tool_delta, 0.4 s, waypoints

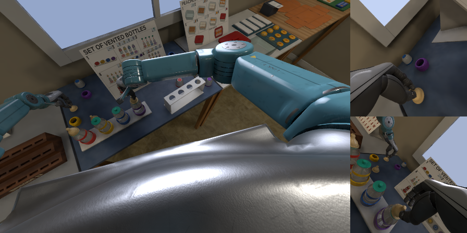R -210 472 329, 0 100 0, -75 0 67, 24, tips 15 27 124, 22 66 126, 4 66 125. L -606 592 346, 0 100 0, 31 0 -95, 3, tips 15 -36 124, 21 -53 126, 4 -56 125. Base. Camera 644, 0 91 42, 100 0 0

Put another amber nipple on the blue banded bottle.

R437454465500500505501t500500500i500500500m500500500 L549542446500500512497t501491497i499505498m500503499 B500500500
